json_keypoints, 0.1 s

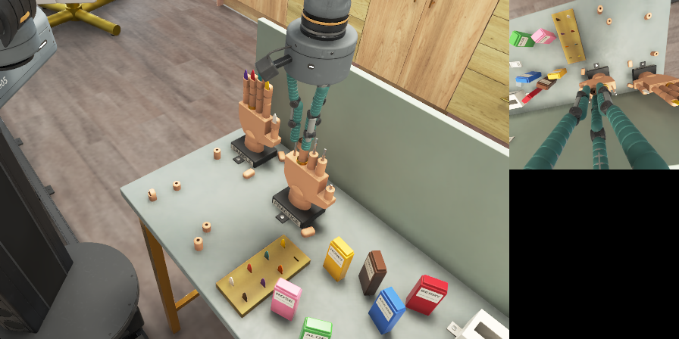R 672 -2 244, 0 1 -100, -97 23 0, 16. Base. Camera 625 -529 682, -5 70 -71, 99 11 4
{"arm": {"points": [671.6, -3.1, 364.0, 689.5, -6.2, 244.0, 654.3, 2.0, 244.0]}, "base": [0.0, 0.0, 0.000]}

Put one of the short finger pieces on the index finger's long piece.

{"arm": {"points": [700.6, 8.2, 374.7, 715.7, 5.4, 254.7, 685.8, 12.3, 254.7]}}
